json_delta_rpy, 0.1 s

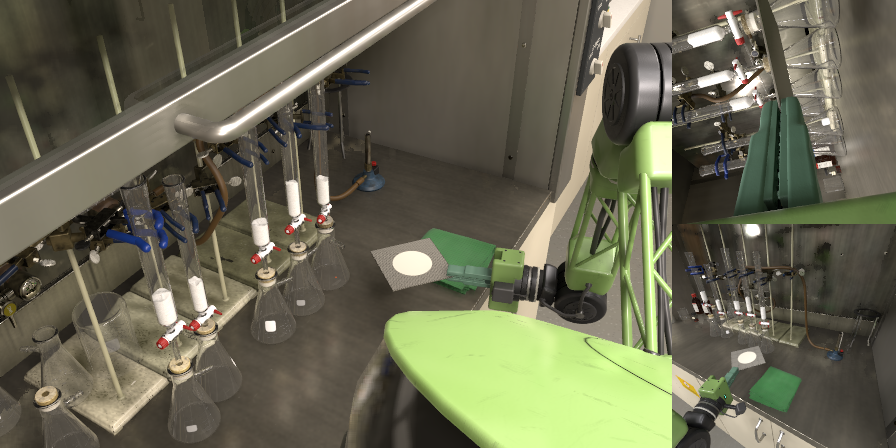R 754 70 992, 43 90 -1, -1 0 -100, 0. Base. Camera -178 390 1823, 80 -11 -59, -16 -99 -4

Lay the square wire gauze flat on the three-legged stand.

{"arm": {"position": {"x": 22.0, "y": -7.8, "z": 7.6}, "rotation": {"roll": -0.3, "pitch": 0.0, "yaw": -2.0}}}
